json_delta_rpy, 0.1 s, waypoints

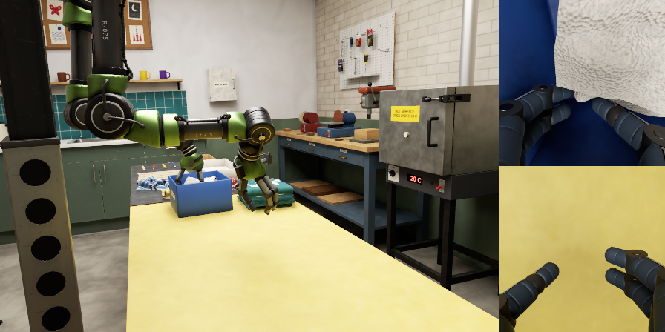R 403 -264 942, 24 -5 -97, 28 -95 12, 45, tips 0 -31 146, 12 31 146, -12 30 147. L 383 245 892, -19 5 -98, 89 -42 -19, 19, tips 0 19 146, 12 -17 147, -12 -18 147. Base. Camera -110 -1109 1227, 49 86 -17, 86 -50 -4

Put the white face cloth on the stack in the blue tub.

{"right": {"position": {"x": -0.5, "y": -0.1, "z": 0.1}, "rotation": {"roll": -0.3, "pitch": 0.2, "yaw": 0.4}, "grip": 0.36, "thumb": {"thumb_x": 0.0, "thumb_y": -0.3, "thumb_z": 0.0}, "index": {"index_x": 0.0, "index_y": 0.3, "index_z": 0.0}, "middle": {"middle_x": 0.0, "middle_y": 0.2, "middle_z": -0.1}}, "left": {"position": {"x": -1.0, "y": -1.7, "z": 0.0}, "rotation": {"roll": -0.2, "pitch": -0.4, "yaw": 0.3}, "grip": 0.20, "thumb": {"thumb_x": 0.0, "thumb_y": 3.2, "thumb_z": -0.6}, "index": {"index_x": 0.0, "index_y": -3.6, "index_z": -0.6}, "middle": {"middle_x": 0.0, "middle_y": -3.1, "middle_z": -0.6}}, "base": {"forward": -0.3, "left": -0.5, "turn_left": 0.0}}
